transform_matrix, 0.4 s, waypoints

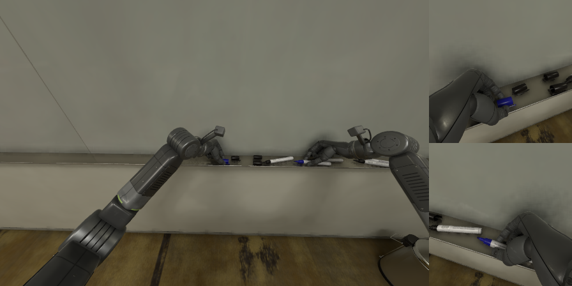R 640 -373 815, 2 53 -85, 100 -5 -1, 3, tips 15 34 125, 15 61 126, 7 43 74, -10 41 66, -21 39 60. L 646 -35 815, -1 -52 -85, -100 4 -1, 6, tips 16 -32 124, 15 -62 125, 6 -44 74, -10 -40 66, -22 -39 59. Base. Head 0 21. Camera 225 -2 1205, 81 0 -59, 0 -100 0
right matrix: 0.053 0.998 0.018 0.640 0.848 -0.054 0.527 -0.373 0.527 -0.013 -0.850 0.815; gripper: 0.003; thumb: 0.015 0.034 0.125; index: 0.015 0.061 0.126; middle: 0.007 0.043 0.074; ring: -0.010 0.041 0.066; little: -0.021 0.039 0.060
left matrix: -0.041 -0.999 -0.008 0.646 -0.851 0.039 -0.524 -0.035 0.524 -0.014 -0.852 0.815; gripper: 0.006; thumb: 0.016 -0.032 0.124; index: 0.015 -0.062 0.125; middle: 0.006 -0.044 0.074; ring: -0.010 -0.040 0.066; little: -0.022 -0.039 0.059
base: 0.000 0.000 0.000
head: -0.001 0.361

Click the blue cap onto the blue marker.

right matrix: 0.052 0.998 0.020 0.640 0.849 -0.055 0.526 -0.373 0.526 -0.010 -0.850 0.816; gripper: 0.000; thumb: 0.016 0.046 0.121; index: 0.017 0.051 0.122; middle: 0.007 0.043 0.069; ring: -0.010 0.041 0.061; little: -0.020 0.040 0.056
left matrix: -0.034 -0.999 -0.020 0.646 -0.849 0.039 -0.527 -0.036 0.528 0.000 -0.849 0.817; gripper: 0.000; thumb: 0.016 -0.042 0.121; index: 0.017 -0.051 0.122; middle: 0.006 -0.044 0.070; ring: -0.010 -0.040 0.061; little: -0.020 -0.039 0.055
head: -0.010 0.369
